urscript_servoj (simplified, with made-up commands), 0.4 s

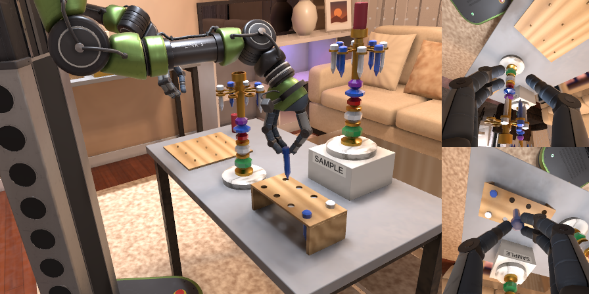R joints -19 0 91 -35 -68 -119, 501 -138 216, 2 -1 -100, -82 57 -2, 12, tips 0 -14 145, 12 16 147, -12 15 146. L joints -22 -54 130 -45 -63 -69, 219 238 269, 31 -14 -94, 42 91 0, 31, tips 0 25 145, 12 -24 147, -12 -24 147. Torso joints 827. Base. Camera 379 -888 538, -3 92 -39, 100 1 -7
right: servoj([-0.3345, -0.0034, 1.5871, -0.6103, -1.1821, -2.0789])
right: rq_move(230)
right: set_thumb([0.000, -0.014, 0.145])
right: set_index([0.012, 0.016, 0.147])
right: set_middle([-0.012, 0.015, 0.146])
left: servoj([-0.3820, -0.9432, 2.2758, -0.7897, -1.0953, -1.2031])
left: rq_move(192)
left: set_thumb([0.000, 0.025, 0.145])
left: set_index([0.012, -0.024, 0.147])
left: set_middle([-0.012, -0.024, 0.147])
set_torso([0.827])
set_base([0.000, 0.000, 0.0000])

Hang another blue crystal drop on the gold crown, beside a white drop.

right: servoj([-0.5482, -0.0281, 1.8567, -0.6045, -1.4434, -2.1378])
right: rq_move(255)
right: set_thumb([0.000, -0.004, 0.142])
right: set_index([0.012, 0.007, 0.144])
right: set_middle([-0.012, 0.006, 0.143])
left: rq_move(193)
left: set_thumb([0.000, 0.024, 0.146])
